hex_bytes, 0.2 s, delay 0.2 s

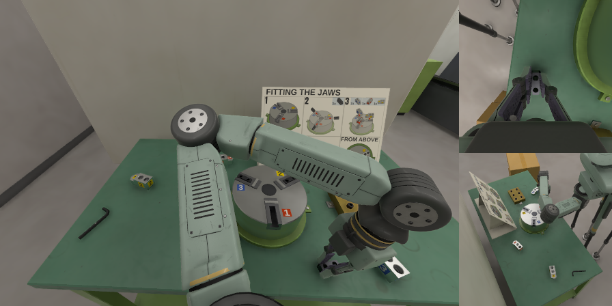R 229 455 152, -14 99 -3, -20 0 98, 15. Base. Camera 485, 0 63 78, 100 0 0

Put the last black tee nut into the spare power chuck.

8248027698058037E4FFF800800800
